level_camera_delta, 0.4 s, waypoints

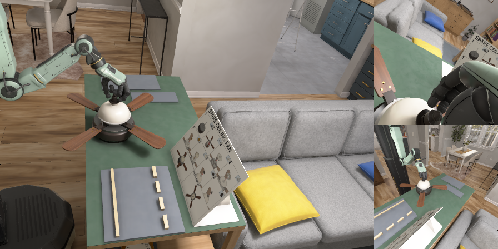R -194 802 1200, -1 100 -1, 100 1 -3, 35, tips 19 28 148, 31 82 150, 8 84 150, -13 49 75. Base. Camera 1014, 10 60 79, 99 -16 0

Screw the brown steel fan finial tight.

R500500500501432500499t500501500i500500500m500499500r500500504 B500500500
